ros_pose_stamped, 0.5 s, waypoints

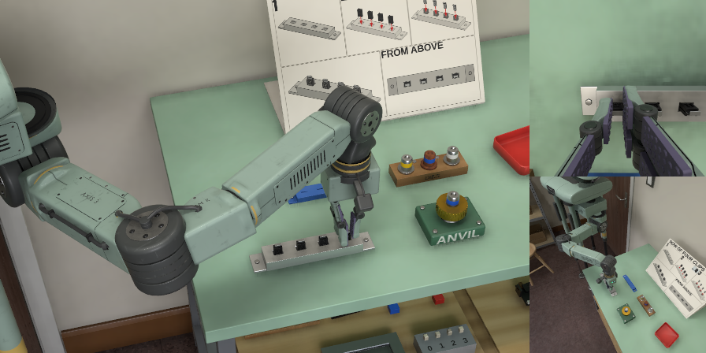R 670 -272 52, 0 0 -100, -97 26 0, 10. Base. Camera 86 -1140 1121, 33 66 -67, 88 -47 -3
pose: {position: {x: 0.6700, y: -0.2718, z: 0.0521}, orientation: {x: -0.608, y: 0.794, z: -0.002, w: 0.000}}
gripper: {position: 0.0102}
base: {forward: 0.0000, left: 0.0000, turn_left: 0.000}

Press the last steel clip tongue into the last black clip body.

pose: {position: {x: 0.6700, y: -0.2718, z: 0.0541}, orientation: {x: -0.608, y: 0.794, z: -0.003, w: 0.002}}
gripper: {position: 0.0252}
base: {forward: -0.0007, left: 0.0000, turn_left: 0.000}
